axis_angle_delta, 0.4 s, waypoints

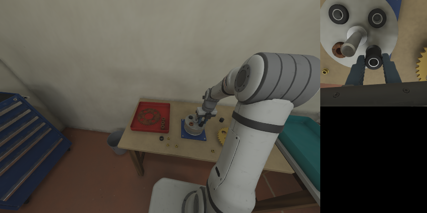R 517 -33 140, 0 0 -100, 21 -98 0, 29. Base. Head 10 42. Camera 6 165 703, 73 13 -67, 18 -98 0

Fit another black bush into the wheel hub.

position: 0.1 0.0 -0.3; gripper: 0.0
head: -0.1 -0.1
